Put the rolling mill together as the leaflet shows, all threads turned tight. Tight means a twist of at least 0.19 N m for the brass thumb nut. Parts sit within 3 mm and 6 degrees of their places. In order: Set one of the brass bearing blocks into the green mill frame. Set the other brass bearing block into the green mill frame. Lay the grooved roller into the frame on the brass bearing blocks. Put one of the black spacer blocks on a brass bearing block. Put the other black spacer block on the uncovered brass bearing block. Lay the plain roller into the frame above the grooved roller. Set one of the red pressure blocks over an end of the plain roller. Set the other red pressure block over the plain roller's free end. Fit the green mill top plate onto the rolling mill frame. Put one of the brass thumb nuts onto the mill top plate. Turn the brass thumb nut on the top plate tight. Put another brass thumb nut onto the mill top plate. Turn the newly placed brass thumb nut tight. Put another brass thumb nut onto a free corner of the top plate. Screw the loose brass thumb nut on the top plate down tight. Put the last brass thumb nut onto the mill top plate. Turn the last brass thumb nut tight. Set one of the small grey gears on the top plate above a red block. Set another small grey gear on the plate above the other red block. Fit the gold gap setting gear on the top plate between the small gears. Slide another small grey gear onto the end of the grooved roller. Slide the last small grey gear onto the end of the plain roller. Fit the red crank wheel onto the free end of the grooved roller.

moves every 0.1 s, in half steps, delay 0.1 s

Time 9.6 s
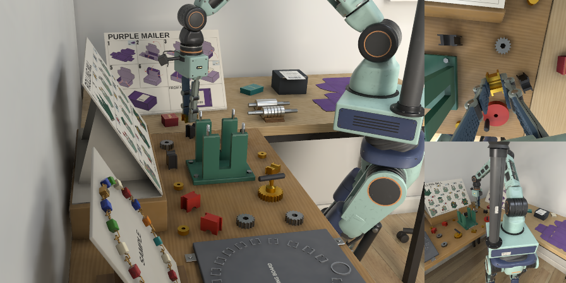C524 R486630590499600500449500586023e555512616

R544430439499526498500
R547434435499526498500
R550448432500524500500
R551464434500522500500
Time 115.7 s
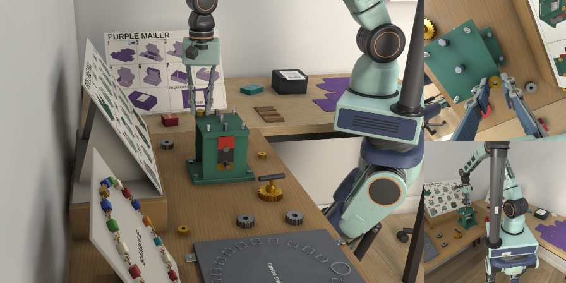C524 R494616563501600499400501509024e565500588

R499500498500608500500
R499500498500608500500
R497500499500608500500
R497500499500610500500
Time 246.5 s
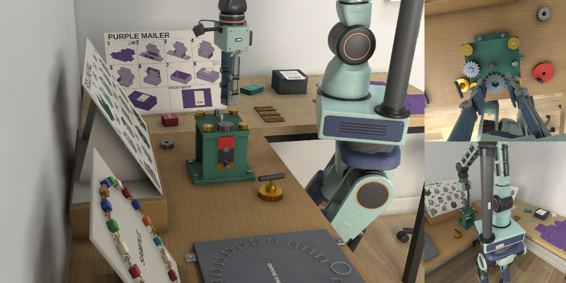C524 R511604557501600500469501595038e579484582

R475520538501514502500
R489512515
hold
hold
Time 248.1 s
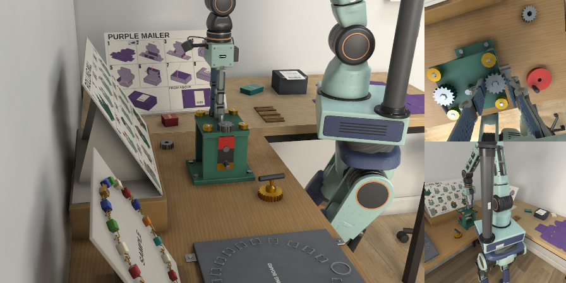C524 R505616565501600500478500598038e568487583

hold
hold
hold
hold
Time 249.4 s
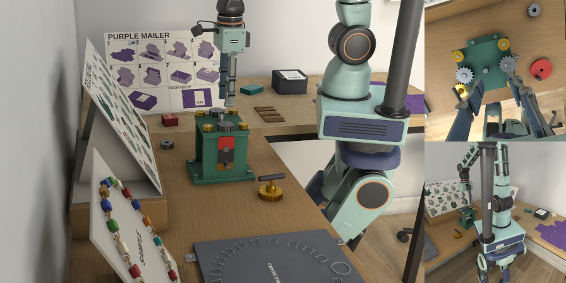C524 R511605558500600501477499597048e579484582

R538492454498498501500
R560492426500496500500
R567500416502496499500
R566512417500496500500
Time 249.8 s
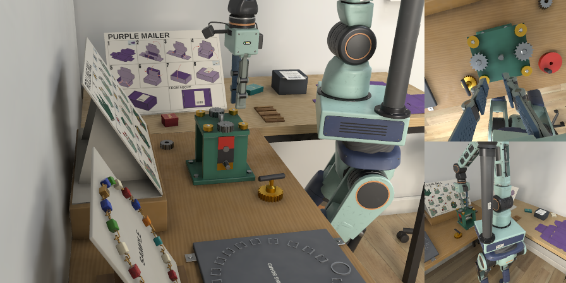C524 R522604544500600501475499597032e585484580

R563526420498494501500
R558542425e472504490
R553560433499496498500
R542574444497496499500
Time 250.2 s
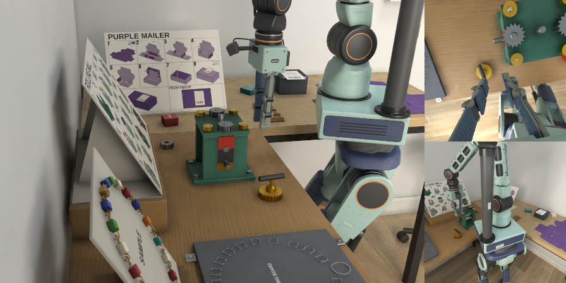C524 R534611530499600501472499596032e583484578

R533586459497494499500
R522584474
R508568488497498499500
R503546497498498501500
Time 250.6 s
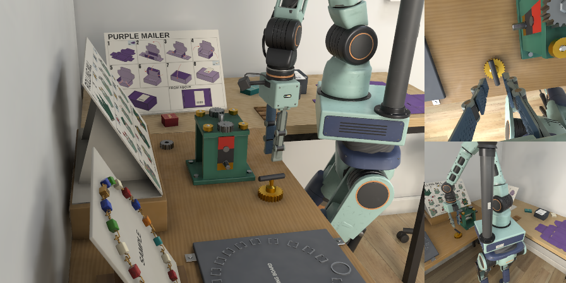C524 R540628522500600501469499595032e567489571

hold
R500504500
hold
hold
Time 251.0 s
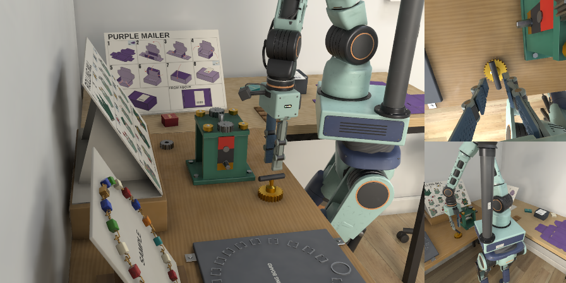C524 R540633521500600500468500595032e562491568

hold
R500516500
R500532500
R500542500
R500542500
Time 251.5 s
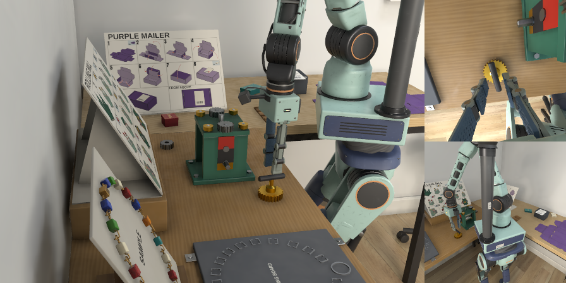C524 R540636521500600500468500595032e559492566

R500534500
R500524500
R500512500500500500500
hold
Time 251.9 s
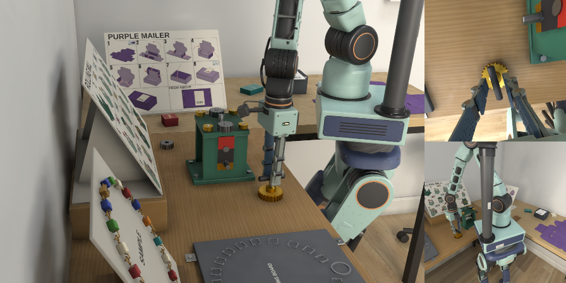C524 R540644522500600500468500595032e555496561

R500500500
R500500500500500500468
hold
hold
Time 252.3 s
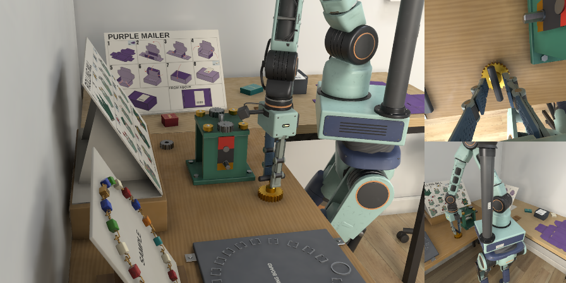C524 R540644521500600500468500595031e554496561

hold
hold
hold
hold
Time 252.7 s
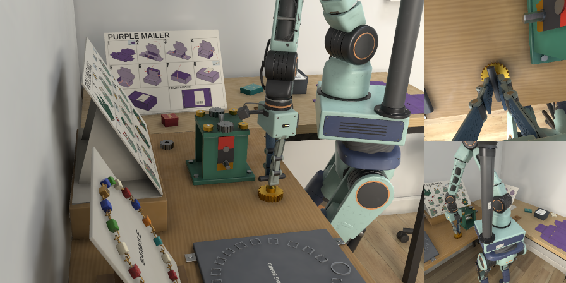C524 R540644522500600500468500595013e554496561

hold
Re492502507
Re482506518
Re475508523
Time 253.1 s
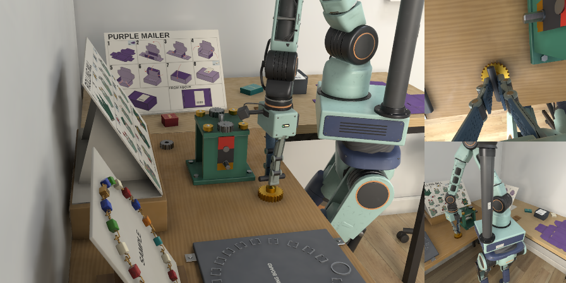C524 R540644521500600500468500595012e554496561

Re471510525
R501500502e470512527
R501492502500498500500e474508532
R501472502500490500500e495494536
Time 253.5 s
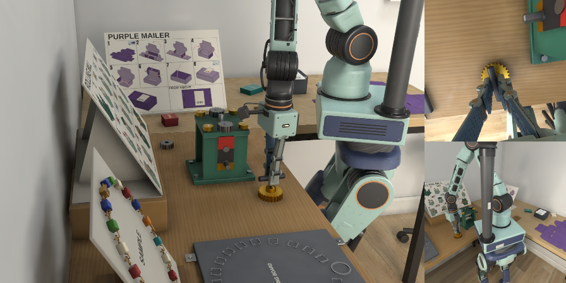C524 R540644521500600500468500595012e548499567

R498444501500480500500
R497412503500464500500
R492394507500450500500
R488388513502444499500e564466571
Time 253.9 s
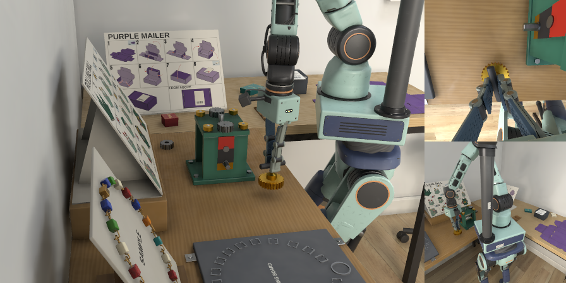C524 R540629522500600500449500586012e556492581

R482388518502442499500e563474565
R476392525501444497500e557482561
R469400530501446497500e541490559
R454406540501444497500e521502567
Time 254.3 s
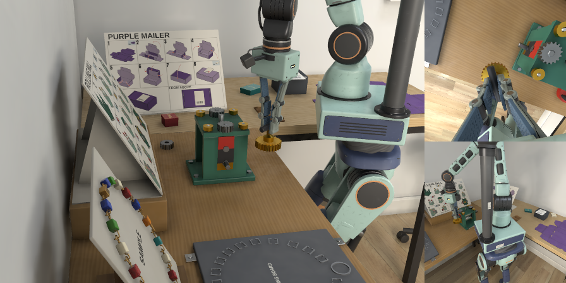C524 R535605527500600500418500557012e568488595

R442416554499440498500
R430438567499440498500
R421464576500442500500
R423502570500444500500
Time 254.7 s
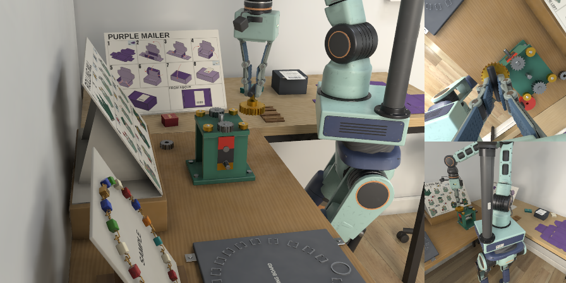C524 R524590537501600500402501522012e565492609

R431530563502448499500
R450538546502460499500
R470534527500472500500
R487520512
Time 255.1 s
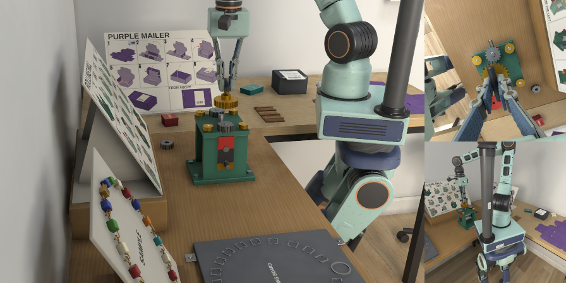C524 R509595551501600501401502485012e555501621

R496508502501496502500
hold
R500498500
hold
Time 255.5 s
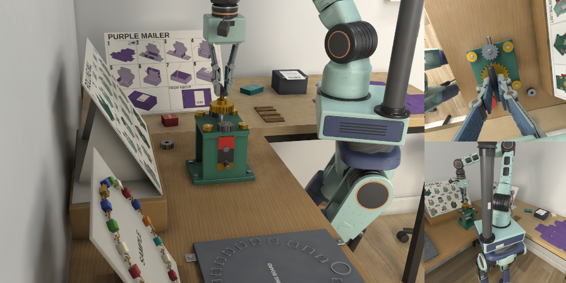C524 R508598552500600501402501478012e554502622

hold
R500508500497500499500
R499516498496498500500
R500518500
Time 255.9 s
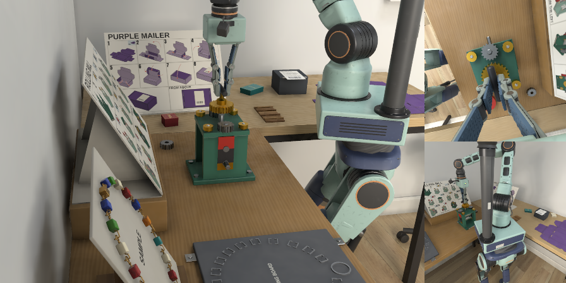C524 R508598552501600500402501478012e553503623

R500516500
R502518499
R500520500
R500520500
